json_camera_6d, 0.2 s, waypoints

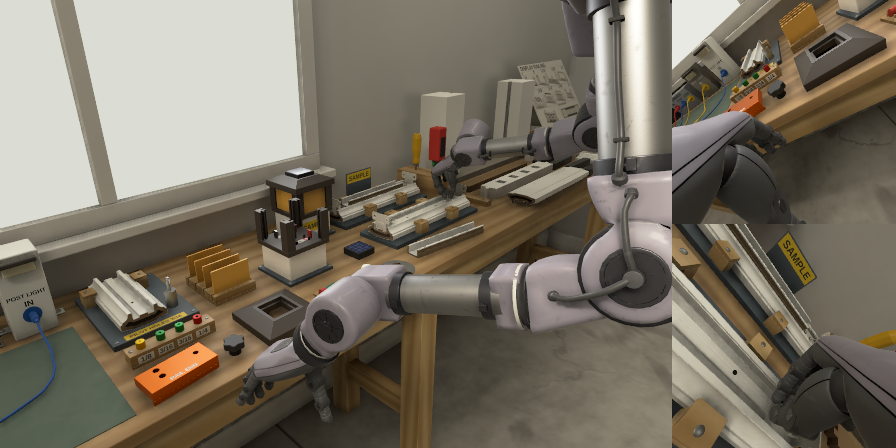R 337 -90 1431, 28 81 52, -67 -23 71, 1, tips 16 38 124, 21 55 125, 5 54 125, -12 41 60, -27 39 55. L -64 269 726, 4 93 37, 85 17 -50, 96, tips 15 12 123, 26 -105 124, 5 -106 125, -16 -106 122, -40 -102 103. Base. Camera 1264, -4 -93 -37
{"right": {"position": [0.337, -0.090, 1.431], "rotation": [-0.689, 0.544, -0.479, -0.670, -0.226, 0.707], "gripper": 0.001, "thumb": [0.016, 0.038, 0.124], "index": [0.021, 0.055, 0.125], "middle": [0.005, 0.054, 0.125], "ring": [-0.012, 0.041, 0.060], "little": [-0.027, 0.039, 0.055]}, "left": {"position": [-0.064, 0.269, 0.726], "rotation": [0.531, -0.336, 0.778, 0.847, 0.170, -0.504], "gripper": 0.096, "thumb": [0.015, 0.012, 0.123], "index": [0.026, -0.105, 0.124], "middle": [0.005, -0.106, 0.125], "ring": [-0.016, -0.106, 0.122], "little": [-0.040, -0.102, 0.103]}, "base": [0.000, 0.000, 0.000]}

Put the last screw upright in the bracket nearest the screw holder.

{"right": {"position": [0.337, -0.090, 1.431], "rotation": [-0.689, 0.544, -0.479, -0.671, -0.227, 0.706], "gripper": 0.001, "thumb": [0.016, 0.040, 0.124], "index": [0.021, 0.053, 0.125], "middle": [0.005, 0.053, 0.124], "ring": [-0.011, 0.040, 0.061], "little": [-0.027, 0.039, 0.055]}, "left": {"position": [-0.064, 0.268, 0.726], "rotation": [0.531, -0.336, 0.778, 0.847, 0.170, -0.504], "gripper": 0.096, "thumb": [0.015, 0.012, 0.123], "index": [0.026, -0.105, 0.124], "middle": [0.005, -0.106, 0.125], "ring": [-0.016, -0.106, 0.122], "little": [-0.040, -0.102, 0.103]}, "base": [0.000, 0.000, 0.001]}
